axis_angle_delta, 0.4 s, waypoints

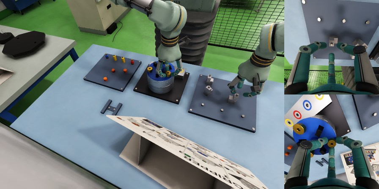R 481 39 121, 0 0 -100, 89 46 0, 25, tips 0 -20 147, 18 11 146, -18 10 146. L 451 334 83, 0 0 -100, 54 -84 0, 31, tips 0 24 146, 21 -12 146, -20 -12 146. Base. Camera 937 171 590, -52 -32 -79, -41 91 -10

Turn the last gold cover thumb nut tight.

right position: -0.1 0.0 -0.2; rotation: -0.01 0.01 -1.00 13.8; gripper: 0.5; thumb: 0.0 1.6 -0.7; index: -1.9 -1.1 -1.0; middle: 1.9 -1.1 -1.1
left position: 0.0 0.0 0.0; gripper: 3.2; thumb: 0.0 0.0 0.0; index: -0.1 0.0 0.0; middle: 0.0 0.0 0.0
base: 0.0 0.0 0.0
